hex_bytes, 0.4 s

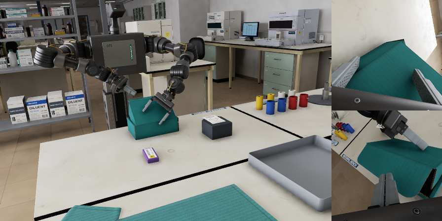R -205 380 1522, 82 56 -16, -34 24 -91, 0. L -99 478 1381, -66 71 -26, -75 -58 31, 100. Base. Camera 587, -2 31 95, 100 6 0

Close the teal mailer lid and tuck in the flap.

875687A2D629810619F3F800800800800800800165800800800
